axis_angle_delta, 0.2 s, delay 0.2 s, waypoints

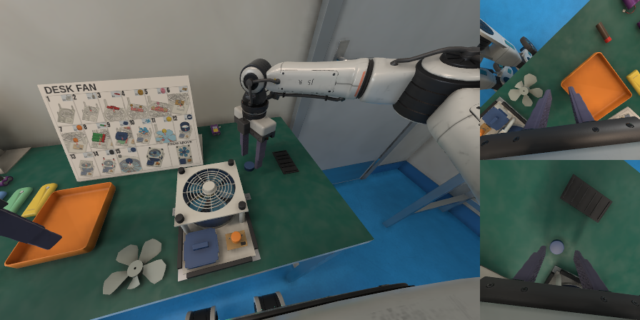R 522 -115 57, -1 0 -100, -90 -43 1, 65. L 314 332 137, 0 0 -100, 50 87 0, 40. Base. Head -10 46. Camera 149 -13 445, 68 -12 -72, -17 -99 0

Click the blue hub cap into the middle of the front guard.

right position: 0.6 0.3 -0.9; rotation: 0.42 -0.71 0.56 0.8
left position: 0.0 -0.1 0.0; rotation: 0.18 0.79 -0.59 0.4
base: 0.0 0.0 0.0
